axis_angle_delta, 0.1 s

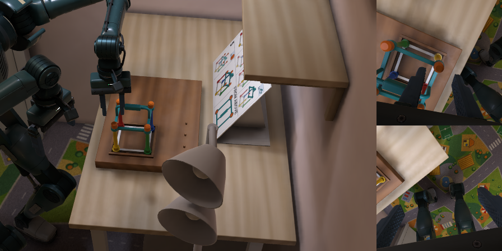R 412 -60 316, 0 0 -100, 0 -100 0, 110. L 419 174 211, 10 -13 -99, -82 -58 -1, 40. Base. Camera 1065 -677 1262, -29 63 -72, 88 47 5

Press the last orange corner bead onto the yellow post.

right position: 0.0 0.0 0.0
left position: 0.0 0.0 5.1; rotation: 0.67 0.74 0.00 1.8
base: 0.0 0.0 0.0
